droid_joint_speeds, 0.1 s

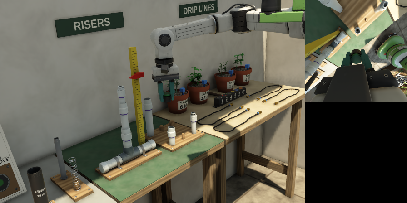R joints 43 90 -97 85 -89 83 -88, 849 19 243, 0 0 -100, -76 -66 0, 31. Torso joints 488. Base. Camera 276 982 619, 52 -79 -33, -85 -53 -8

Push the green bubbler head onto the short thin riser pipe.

[-0.36, 0.21, 0.16, -0.09, 0.21, 0.18, 0.96, 1.00, 0.000, 0.000, 0.000, 0.00]
